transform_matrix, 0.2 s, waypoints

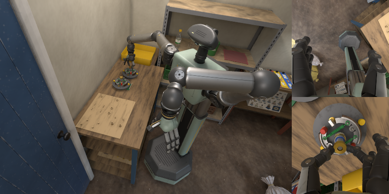R 101 -793 118, -1 -1 -100, 23 -97 1, 22, tips 0 -21 144, 23 77 145, 0 19 146, -23 78 145. L 493 265 508, 0 0 -100, 0 -100 0, 126, tips 0 76 145, 23 -74 147, 0 -74 147, -23 -74 147. Base. Camera 809 546 1135, -42 -58 -70, -85 52 8
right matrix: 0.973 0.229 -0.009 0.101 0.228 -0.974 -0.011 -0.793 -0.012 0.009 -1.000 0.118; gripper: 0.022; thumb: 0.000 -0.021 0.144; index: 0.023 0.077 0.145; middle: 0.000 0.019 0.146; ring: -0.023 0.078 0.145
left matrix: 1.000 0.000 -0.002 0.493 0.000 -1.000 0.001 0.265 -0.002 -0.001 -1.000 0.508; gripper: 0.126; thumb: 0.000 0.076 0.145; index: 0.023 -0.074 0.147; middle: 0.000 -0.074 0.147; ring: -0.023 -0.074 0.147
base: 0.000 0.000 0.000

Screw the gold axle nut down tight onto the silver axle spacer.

right matrix: 0.969 0.249 -0.007 0.102 0.248 -0.969 -0.008 -0.792 -0.009 0.007 -1.000 0.117; gripper: 0.031; thumb: 0.000 -0.026 0.145; index: 0.023 0.079 0.144; middle: 0.000 0.023 0.146; ring: -0.023 0.079 0.144
left matrix: 1.000 0.000 -0.001 0.493 0.000 -1.000 0.000 0.265 -0.001 0.000 -1.000 0.509
